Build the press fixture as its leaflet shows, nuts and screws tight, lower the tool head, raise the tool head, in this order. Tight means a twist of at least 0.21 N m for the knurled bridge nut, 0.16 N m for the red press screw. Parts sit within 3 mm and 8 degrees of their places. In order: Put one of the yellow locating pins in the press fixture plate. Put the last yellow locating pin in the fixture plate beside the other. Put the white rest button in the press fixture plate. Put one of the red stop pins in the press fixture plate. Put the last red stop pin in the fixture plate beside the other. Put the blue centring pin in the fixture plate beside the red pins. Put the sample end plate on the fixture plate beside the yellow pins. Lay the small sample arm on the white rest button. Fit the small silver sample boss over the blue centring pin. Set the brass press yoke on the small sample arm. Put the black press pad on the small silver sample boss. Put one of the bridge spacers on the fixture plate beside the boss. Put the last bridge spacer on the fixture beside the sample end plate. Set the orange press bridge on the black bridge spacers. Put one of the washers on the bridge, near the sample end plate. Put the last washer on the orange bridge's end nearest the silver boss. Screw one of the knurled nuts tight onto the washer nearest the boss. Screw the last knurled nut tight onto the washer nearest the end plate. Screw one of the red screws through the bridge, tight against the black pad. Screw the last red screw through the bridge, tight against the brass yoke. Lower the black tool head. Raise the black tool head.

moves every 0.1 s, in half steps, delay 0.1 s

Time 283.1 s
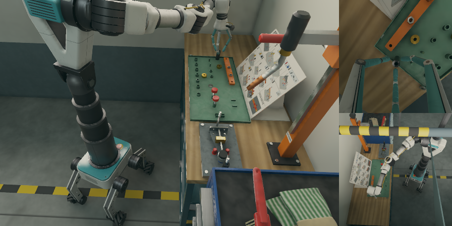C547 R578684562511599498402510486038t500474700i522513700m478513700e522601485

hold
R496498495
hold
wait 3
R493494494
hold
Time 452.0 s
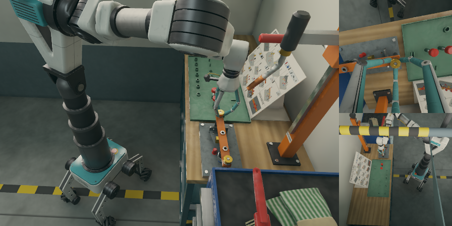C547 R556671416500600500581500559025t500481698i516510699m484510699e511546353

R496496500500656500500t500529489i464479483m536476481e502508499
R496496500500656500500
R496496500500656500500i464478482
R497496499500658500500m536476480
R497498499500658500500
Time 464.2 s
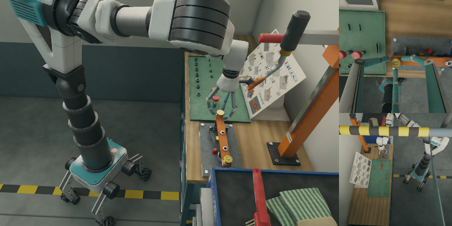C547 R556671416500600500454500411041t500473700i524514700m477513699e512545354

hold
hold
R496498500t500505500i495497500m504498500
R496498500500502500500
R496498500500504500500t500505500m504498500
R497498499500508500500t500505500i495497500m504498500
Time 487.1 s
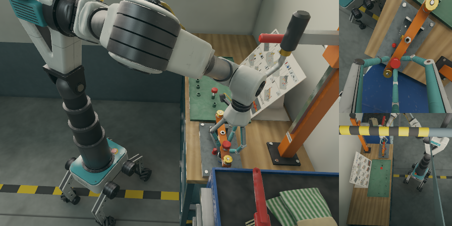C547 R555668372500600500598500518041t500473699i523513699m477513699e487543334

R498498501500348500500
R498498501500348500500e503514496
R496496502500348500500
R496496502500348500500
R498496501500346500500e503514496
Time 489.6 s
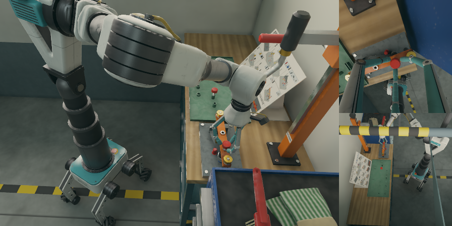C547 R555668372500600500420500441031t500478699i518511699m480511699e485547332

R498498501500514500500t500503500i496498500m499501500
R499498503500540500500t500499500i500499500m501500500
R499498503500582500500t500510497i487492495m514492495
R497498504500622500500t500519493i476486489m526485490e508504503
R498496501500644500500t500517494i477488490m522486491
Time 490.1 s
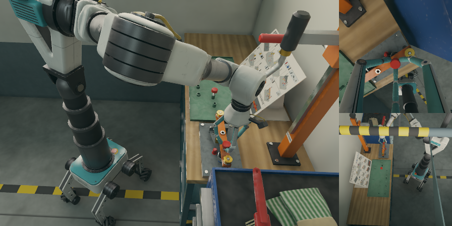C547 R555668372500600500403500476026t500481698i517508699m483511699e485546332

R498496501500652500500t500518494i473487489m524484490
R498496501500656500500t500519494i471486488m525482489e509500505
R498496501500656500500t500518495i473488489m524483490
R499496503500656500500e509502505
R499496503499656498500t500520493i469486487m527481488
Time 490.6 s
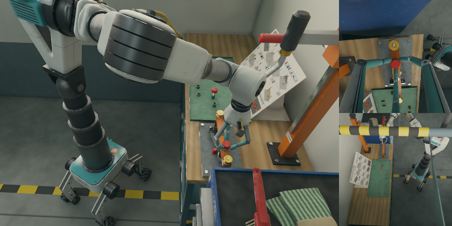C547 R555668372500600500434500575025t500482698i516508699m484512699e486545333

R499496503500658500500t500517494i473487489m524482489e509502505
R501496502500658500500t500520492i469485486m527480487
R501496502500656500500t500523491i465484484m530478485e509502505
R500496500500656500500t500526490i462482482m534476483
R500496500500656500500e509502505
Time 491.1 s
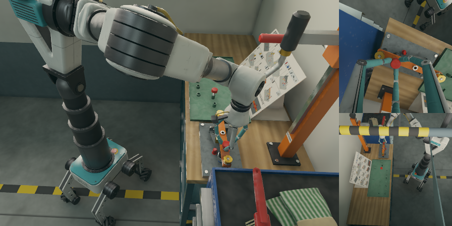C547 R554668372500600500538500592025t500482698i517508699m484511699e486544333

R500496500500656500500
R500496500500656500500i461482481e509500505
R500496500500658500500
R500496500500658500500e510500506
R500496500500658500500
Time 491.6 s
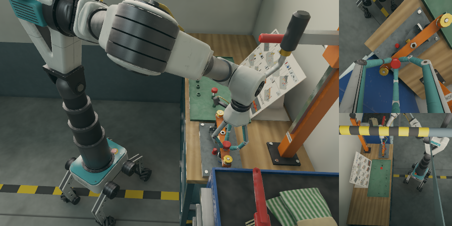C547 R555668372500600501600500506024t500482698i516508699m484511699e487542334

R500496500500656500500i461483482m533476483e510498506
R499496498500656500500
R499496498500656500500e510498506
R499496498500656500500
R497496499500656500500e510498506
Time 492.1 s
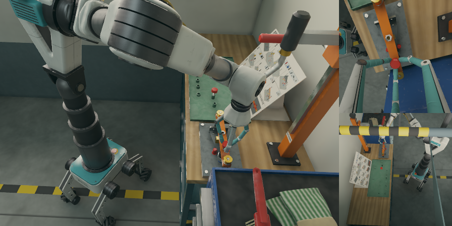C547 R555668372500600500550500413024t500481698i516508699m483510699e488541336

R497496499500656500500
R497496499500658500500e510498506
R498496501500630500500
R498496501500584500500i463483482m535478482
Rt500523492i467485485m532480485
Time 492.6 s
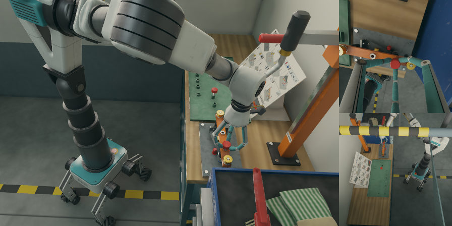C547 R555668372500600500456500410024t500481698i515508699m483510699e489539337

Rt500517494i474489489m525484489
hold
hold
R496496502499496498500t500513496i480491492m520488492
R496496502499490498500t500505499i493497498m507496498
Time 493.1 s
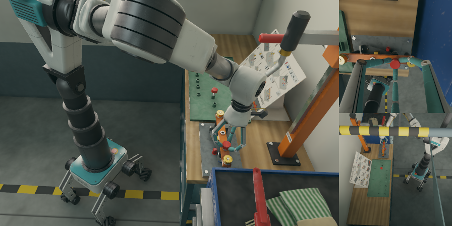C547 R555668372500600500451500413025t500481698i515509699m482510699e489539337

R496496502500470500500t500499500i501500500m500501500
R496496502500444500500t500499500i501500500m499501500
R496496502500408500500t500498500i501501500m499501500e503516496
R498498501500380500500t500498500i502500500m499501500
R498498501500360500500t500497500i503501500m498502500
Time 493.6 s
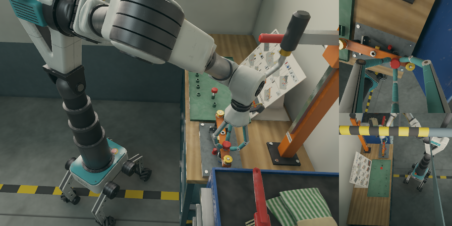C547 R555668372500600500495500400031t500478698i518510699m480511699e488539336

R498498501500352500500e504518494
R498498501500350500500i504503500m498502500
R498498501500348500500t500498501m498501500e501518493
R498498501498348501500i503502500
R499498503497348499500t500498501
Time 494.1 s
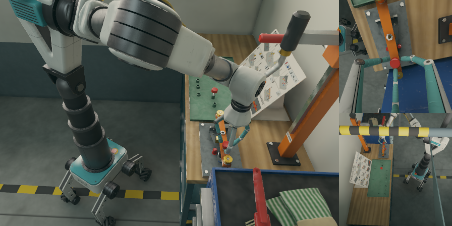C547 R555668372500600500585500447040t500474699i523513699m477513699e487541335

R499496503499348498500e503516496
R496498502500348500500
R496498502500348500500
R496498502498348501500e505518496
R499496503498348501500
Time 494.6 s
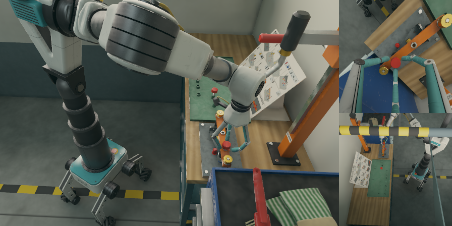C547 R555668372501600500587499550041t500473699i523514699m477513699e487543334

R498496501498348501500
R498498501500348500500e506514499
R498498501500350500500
R498498501500350500500e503514496
R498498501500348500500
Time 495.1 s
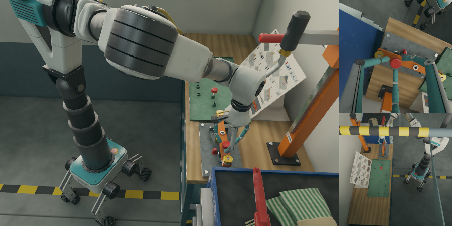C547 R555668372500600500497500600041t500473699i523514699m477513699e486544333

R498498501500348500500
R498498501499348498500e504512498
R498498501499348498500
R496496502499348498500e504514498
R497496504497348499500
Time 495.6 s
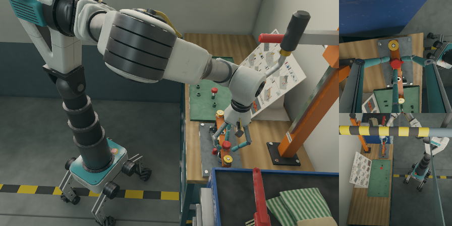C547 R555668372500600500410500544041t500473699i523514699m477513699e486545332

R499498503498348501500e506514499
R499498503500348500500
R498498501500356500500
R498498501500396500500
hold
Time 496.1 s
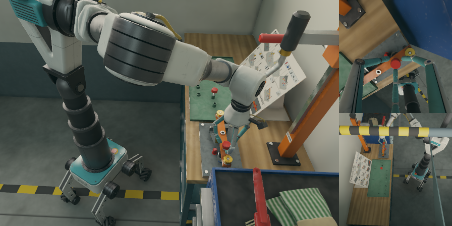C547 R555668372500600500415500447041t500473699i523514699m477513699e485546332

R499498503500478500500
hold
hold
hold
Rt500505500i496498500m504498500
R498496501500502500500
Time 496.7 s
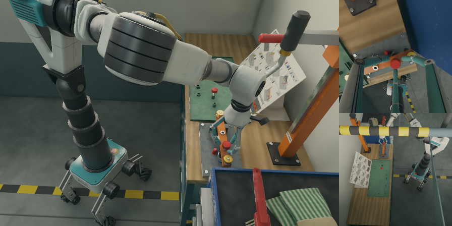C547 R555668372500600500420500439040t500474699i523513699m477513699e486546332

R496496502500504500500t500505500i496498500m504498500
R498496501500508500500t500505500i496498500m504498500
R498498501499512498500t500505500i496498500m504498500
R498498501499522498500t500501500i496498500m504498500e504510500
R498498501500562500500t500502499i499499499m502498499
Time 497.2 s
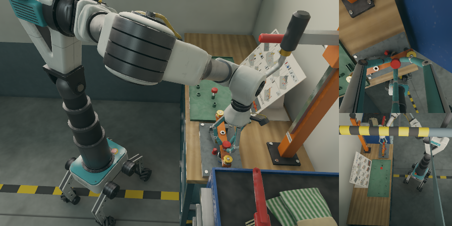C547 R555668372501600500417501445029t500480700i517510700m481512700e485546332

R498498501500604500500t500512496i486492495m515490494
R498498501500636500500t500524491i472485488m528482487e511506504
R498498501500650500500t500531487i464480482m537477481
R496498502500654500500t500530488
R496496502500656500500t500525490i468482485m532478484e509500505
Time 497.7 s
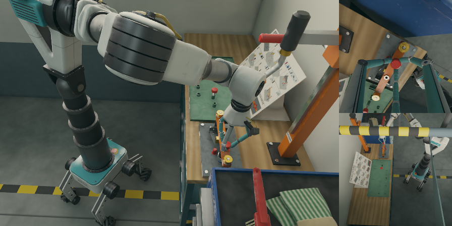C547 R555668372500600500404500530025t500483698i516509698m483512699e486546332

R496496502500656500500t500527490i466481484m534477483
R497496504500656500500t500528489i464480483m535476482
R499496503500656500500e509502505
R499496503500656500500m535475482
R499496503499656498500e508506503
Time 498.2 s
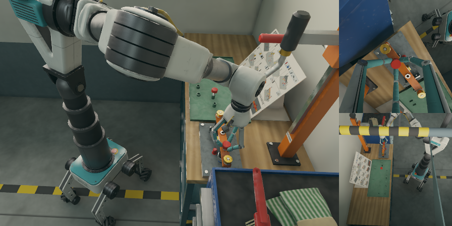C547 R555668372500600500484500599025t500483698i516509699m484511699e486545333

R499496503499656498500
R499496503499656498500i463481482m534475482
R501496502500656500500
R500496500500658500500e509500505
R500496500499658498500
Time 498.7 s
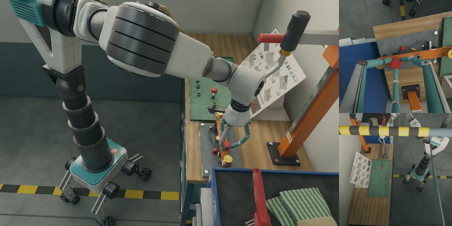C547 R554668372500600500581500558025t500482698i516509699m484511699e487543334

R500496500499658498500
R500496500499656498500e506500504
R502496499500656500500
R501496497500656500500
R499496498499656498500i463482482m534475482e511496508
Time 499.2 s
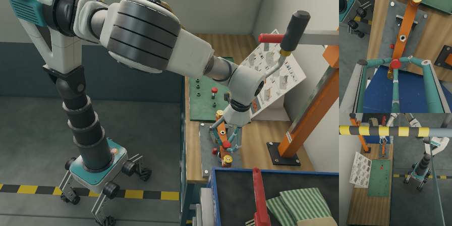C547 R554668372500600500588500453024t500482698i516509698m483511699e488542335

R499496498499656498500
R498496496499656498500e507498506
R498496496500658500500
R496496497500658500500
R496496497500650500500e511496508
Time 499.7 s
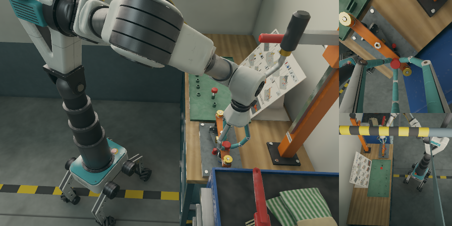C547 R555668372500600500497500400024t500482698i515510698m483510699e489540337

R496494497500608500500
hold
hold
hold
hold
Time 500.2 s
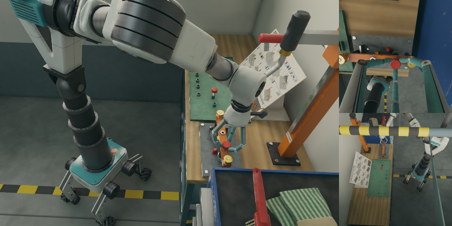C547 R555668372500600500451500413024t500482698i515510698m482510699e489539337

hold
R496494500498496501500t500515496i482490493m519487493
R496494500498490501500t500501500i500500501m500500501
R496496500500470500500t500499500i501500500m499500500
R496496500500444500500t500499500i501501500m499501500
R496498500500408500500t500499499i501501499m499501499e502514495
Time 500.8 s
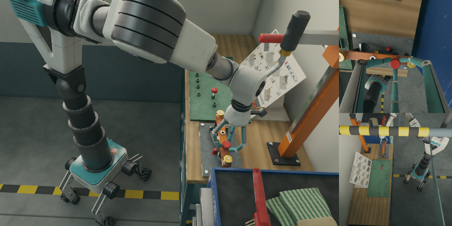C547 R555668372500600500464500407029t500479699i517511699m480510700e489539337

R496498500500378500500t500499499i502501499m498502499
R496498502500360500500t500496500i506502500m496503500
R498496501500352500500t500494500m497502500e501518493
R498496501500350500500t500495501m498502501
R498498501500348500500t500498501
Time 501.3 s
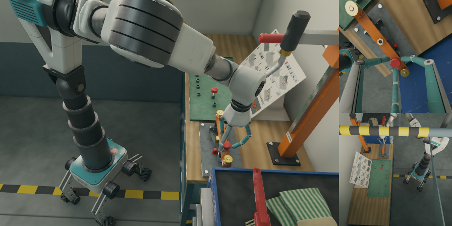C547 R555668372500600500555500416041t500473699i523513699m477513699e488541335

R498498501500348500500e503516496
R498498501500348500500
R498498501500348500500i501500501
R498498501500348500500e505516497
R498498501500348500500
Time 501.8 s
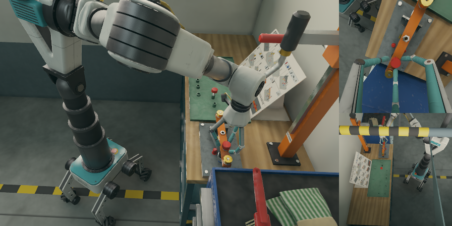C547 R555668372500600500600500509042t500473700i524514700m476514700e487542335

R499498503500350500500e505518496
R498498501498350501500
R498498501498348501500e505516497
R496498502498348501500
R497498504500348500500
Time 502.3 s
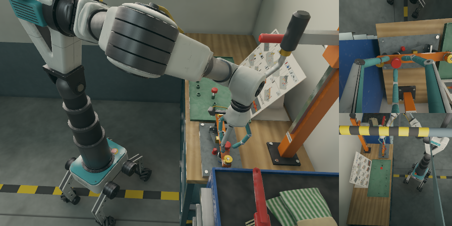C547 R555668372500600500539500592042t500473700i524514700m476514700e486544334

R498496501500348500500e503514496
R498496501500348500500
R498498501500348500500
R498498501500348500500e504512498
R499498503500348500500
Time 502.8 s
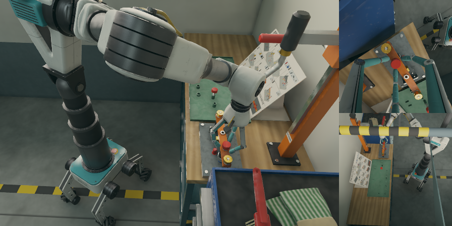C547 R555668372500600500437500578042t500473700i524514700m476514700e486545333

R499498503500348500500
R498496501500348500500e504512498
R499496503500348500500
R498498501500348500500
R498498501500356500500e504512498
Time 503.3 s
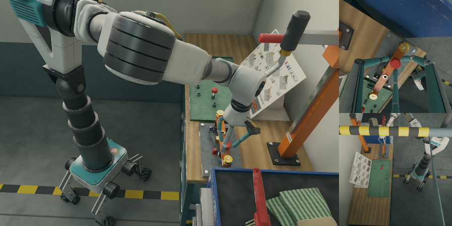C547 R555668372500600500402500481042t500473700i524514700m476514700e486546332

R496498502500396500500
hold
hold
hold
hold
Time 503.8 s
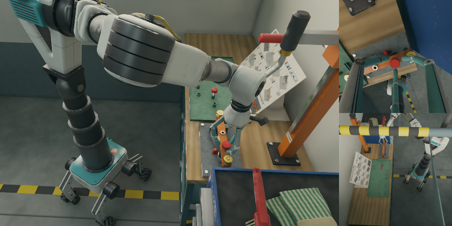C547 R554668372500600500420500440042t500473700i524514700m476514700e485547332

hold
Rt500506500i495497500m505497500
R499498503499502498500
R499498503499504498500t500506500i495497500m505497500
R498498501500506500500t500506500i495497500m505497500
R498498501500510500500t500506500i495497500m505497500
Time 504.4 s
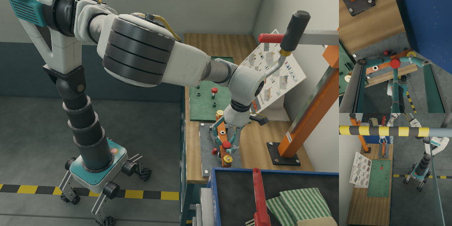C547 R555668372500600500419500441029t500479700i518510700m482511700e485547332

R498498501500522500500t500501500i499500500m501499500
R498498501500562500500t500512495i486492494m515491494
R498498501500604500500t500523491i472484487m528483487e508504503
R498498501500636500500t500532486i462479480m538477480
R498496501500650500500
